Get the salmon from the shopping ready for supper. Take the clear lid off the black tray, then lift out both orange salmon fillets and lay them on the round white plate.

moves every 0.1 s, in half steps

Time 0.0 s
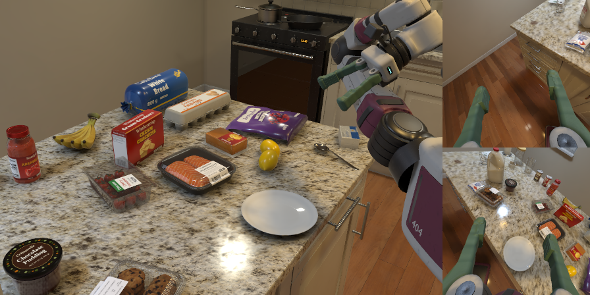C527 R557581463418556490487498599100e581573518 L560598317430558458451504587100e638565296

hold
R500496500e500496500 L500496500
R500486500e500486500 L500486500e500486500
R500472500e500472500 L500472500e500472500
R500460500e512464504 L500460500e502462501
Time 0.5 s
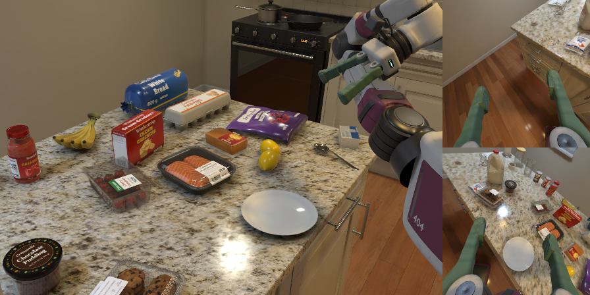C527 R556577463418556490487498599100e581570518 L560595317430558458451504587100e638562296

R500450500e539464507 L500450500e504458504
R503450499e539464507 L502450501e504458504
R503456499e513460502 L502456501e502458501
R501460498e496458500 L500462500e498460499
R496462498e494458499 L498464499e498460499
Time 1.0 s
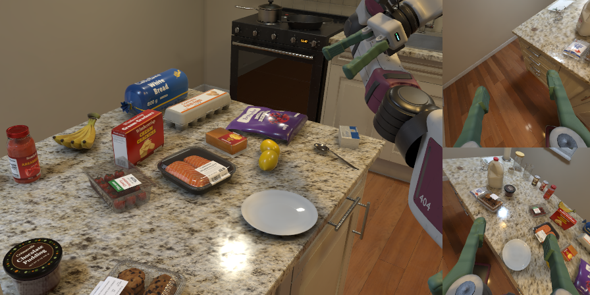C527 R557563463418556490487498599100e586560519 L561581318430558458451504587100e639550297

R496462498e496460500 L498462499e498460499
R500458500e504460500 L498458499e500460500
R502460501e500460500 L500460500e500460500
R502462501e496460500 L502462501e500460500
R500462500e497460501 L502462501e500460500
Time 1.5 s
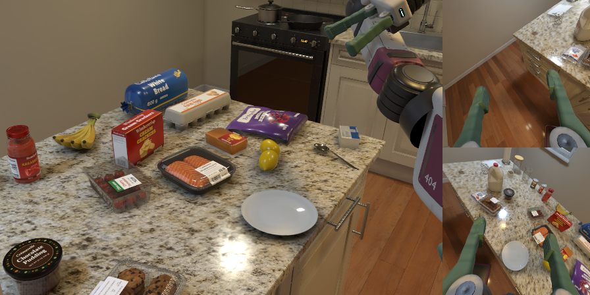C527 R557552463418556490487498599100e586548519 L560570317430558458451504587100e639539297

R500462500e498460499 L500462500e500460500
R498466499e479458496 L498466499e497462496
R498478499e459462493 L500478500e494470495
Re471480494
R500500500 L498500499
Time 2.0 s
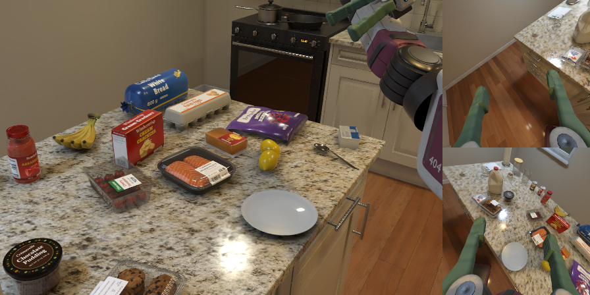C527 R556547462418556490487498599100e580539518 L560564317430558458451504587100e638531296

hold
hold
hold
R489510499499502488460
R475522496497504476460
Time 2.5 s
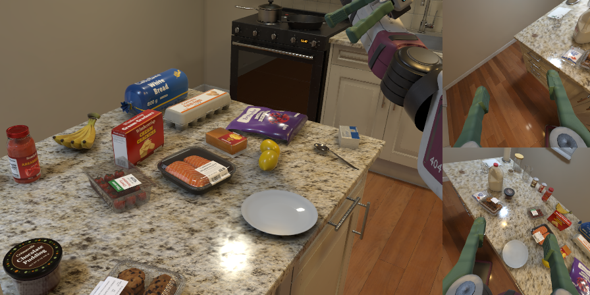C527 R555548462421561491488500599100e581539518 L561564318430558458451504587100e638531296

R462532494495506466460
R454540494492508458500
R451548495490508453500
R451552495488508453460
R450554497483508453460
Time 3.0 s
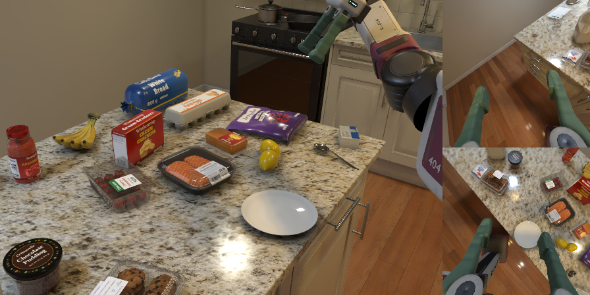C527 R542561461452587488498512599077e581541519 L560564318430558458451504587100e638531296

R447558498480508456460
R444562501476508459460
R443564502473508461460
R444566505469510469466
R446568509466512474500
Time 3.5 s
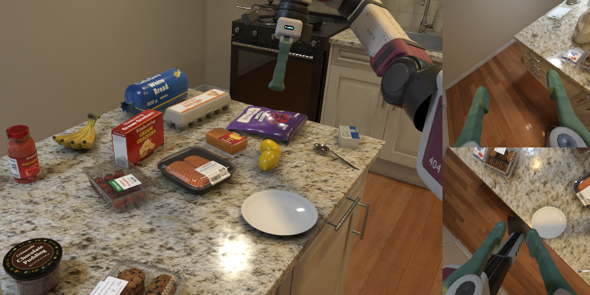C527 R527579462485593467514535593032e579543519 L560564317430558458451504587100e638531296

R447570511463514479500
R447574516463518484500
R446576518462526490500
R443580520462532496500
R448574523465534502500
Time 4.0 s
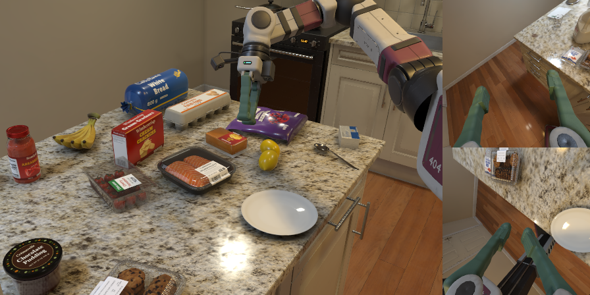C527 R514600467485578439538562569020e578548520 L560564318430558458451504587100e638531296

R456560525475532505500
R471538517484524505500
R487516507
R496502500
hold
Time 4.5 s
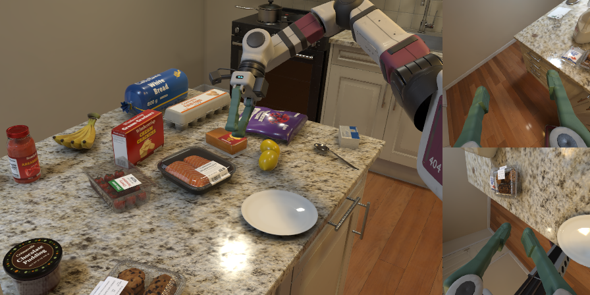C527 R509607471475571434545569557020e579550521 L560564318430558458451504587100e638531296

hold
R498500499
R495500502500502504500
R489502504498506508500
R483504507495508513500
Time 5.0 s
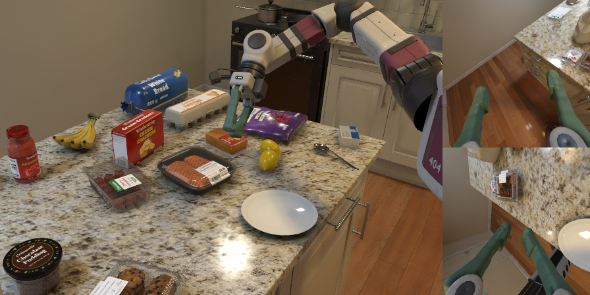C527 R507608471470569434543571555020e579551522 L560564317430558458451504587100e638531296

R475504510493510519500
R470504511492516525500
R463504515492520529500e528566521
R459502519490524533500
R456504525492528534500
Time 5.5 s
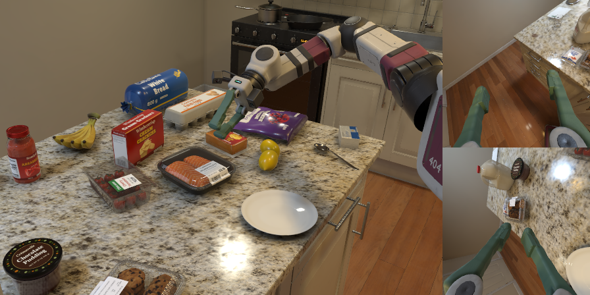C527 R499609475446555436533584544020e585565526 L560564318430558458451504587100e638531296

R455502531491534536500
R458500535491538536500
R461502541491542536500
R466504545490546533500
R475508550490550529500
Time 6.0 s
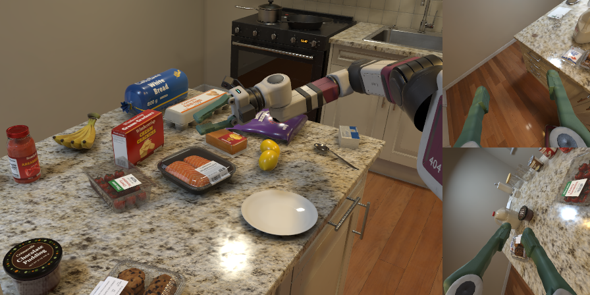C527 R487610486410523464515596525020e594591525 L560564318430558458451504587100e638531296

R483512552491552522500
R493520553489554517500
R505526552489556512500
R514534547488556505500
R522542540487554500500
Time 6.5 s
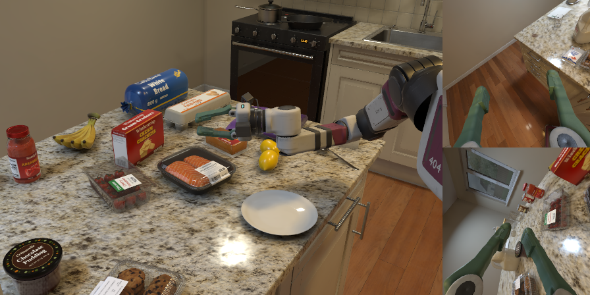C527 R488617500401511512512599508020e599619511 L560564318430558458451504587100e638531296

R531548536488552494500
R539556533487550487500
R547564531487548482500
R554568527488546476500
R556564522489540474500
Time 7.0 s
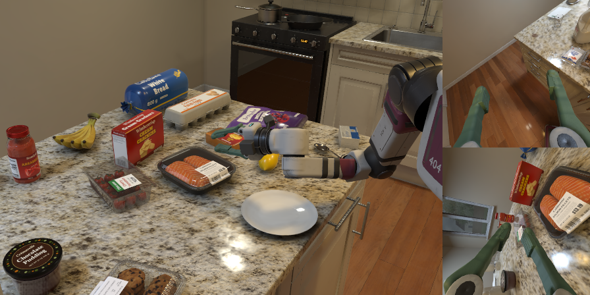C527 R500633508419529551527596488020e601635490 L560564317430558458451504587100e638531296

R553556516489532477500
R546546510493526478500
R538536506494520481500
R527526500496514487500
R516516499497508492500
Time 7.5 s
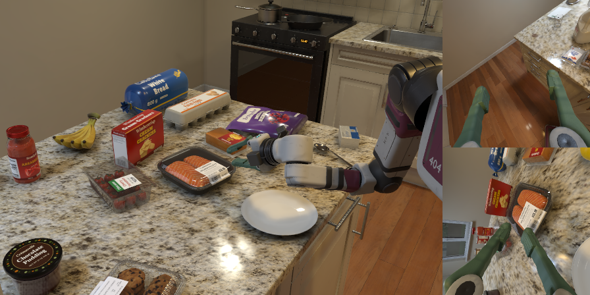C527 R511644509436544563539589476020e602639481 L560564317430558458451504587100e638531296

R506506501
hold
hold
R488520494507498495500
R471540486513494491500
R461550480519490489500
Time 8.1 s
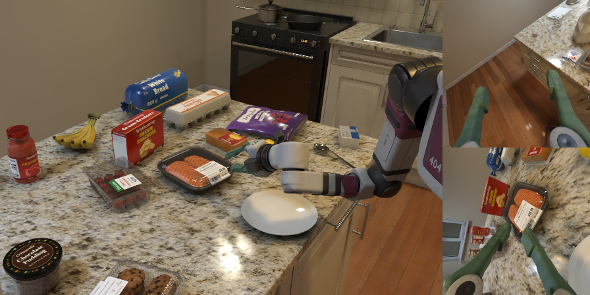C527 R508648508437544564543588481020e600641476 L561564318430558458451504587100e638531296

R459554479520488488500
R457556478520488488500
R458556481519488489500
R461550489518490491500
R463542497513492491500
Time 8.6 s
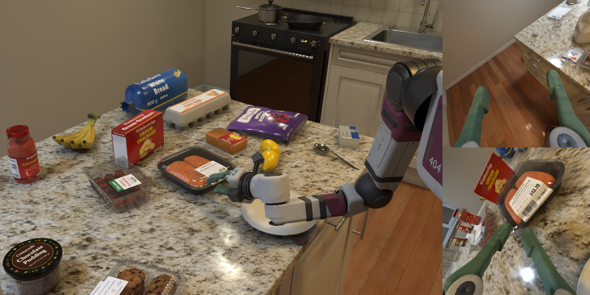C527 R497663503435538566553585502020e592643469 L560564317430558458451504587100e638531296

R470526507507496495500
R477512515503498499500
R484504514
R489500512
hold
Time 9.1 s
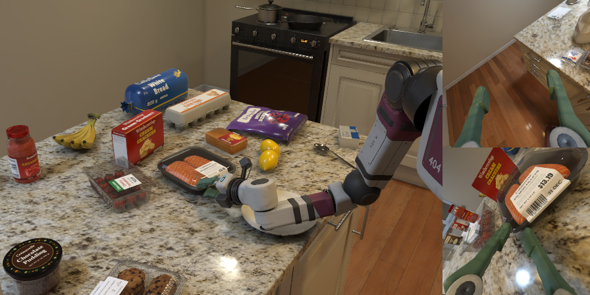C527 R491667506435537566555583507020e586642471 L560564318430558458451504587100e638531296

R499500502
hold
R500500500500500500480
hold
hold
hold
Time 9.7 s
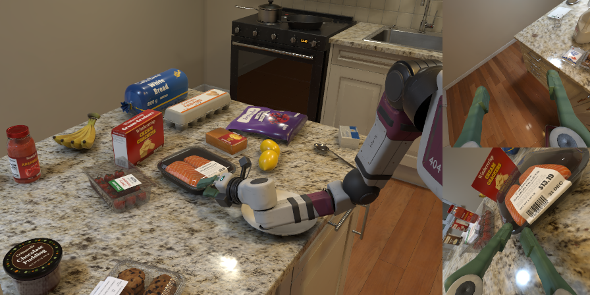C527 R490667507435538566555583507012e586642471 L560564317430558458451504587100e638531296

hold
hold
R501498498
hold
hold
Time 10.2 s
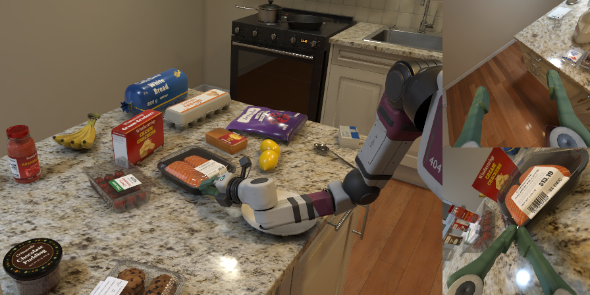C527 R491667506435537566555583507000e586642471 L560564317430558458451504587100e638531296

hold
hold
hold
R517488493495502502526
R532474494487504503500
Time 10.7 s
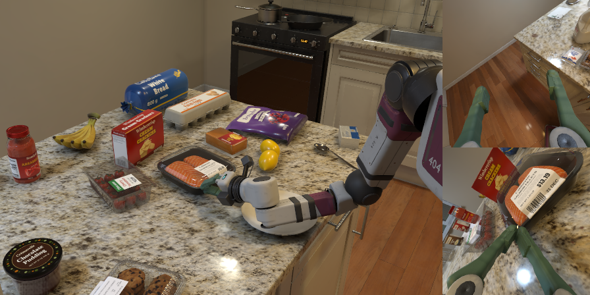C527 R493665506435539565554584503000e587642471 L560564317430558458451504587100e638531296

R537458516477508506500
R530446542466512510500
R518452556461512510500
R502464562462512508500
R485478564470514505500
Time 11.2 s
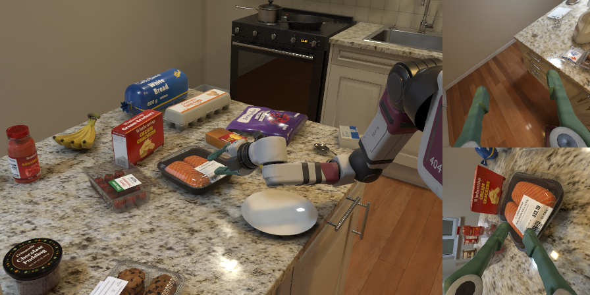C527 R498653518438553557546584471026e592636488 L560564318430558458451504587100e638531296

R474492561479512503500
R474506547486508502500
R483514534491506500500
R492518516496504500500
R502520501
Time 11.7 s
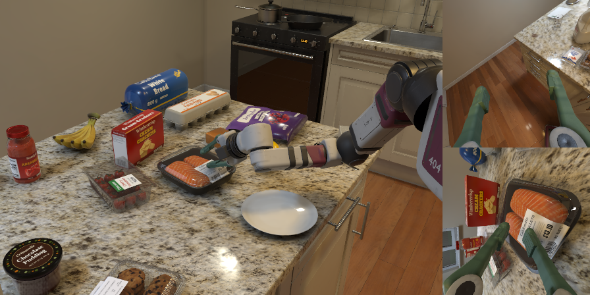C527 R493656528441559555543581460026e586630497 L560564318430558458451504587100e638531296

R513514488
R520504483
R523496480
R525490477500500500492
R531484466504500504500
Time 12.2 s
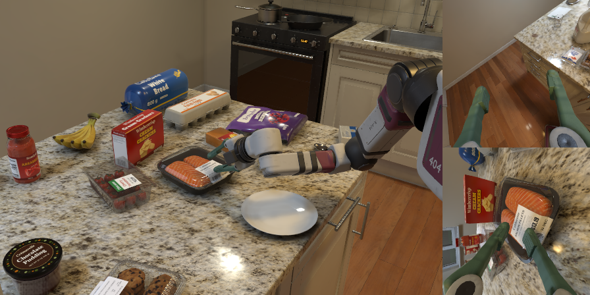C527 R499656522440558555543581460026e591632495 L560564318430558458451504587100e638531296

R536484455509500509500
R542494447512500513500
R542508443514500516500
R528526458514500516500
R512544477514500516500
